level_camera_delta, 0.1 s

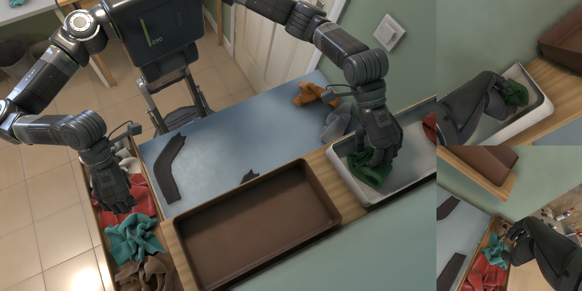R -257 711 168, 0 100 0, 33 0 -95, 30, tips 15 24 124, 21 69 125, 4 70 125, -12 70 121, -28 72 109. L 355 650 247, 10 96 -26, -35 28 89, 27, tips 15 -26 124, 21 -68 125, 4 -68 125, -13 -64 122, -28 -69 110. Base. Camera 1043, -3 92 40, 100 3 0

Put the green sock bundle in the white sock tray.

R500500500500500500499t500500500i500500500m500500500r500500500l500500500 L499498503500500500502t500500500i500499500m500499500r500497500l500499499 B500500500
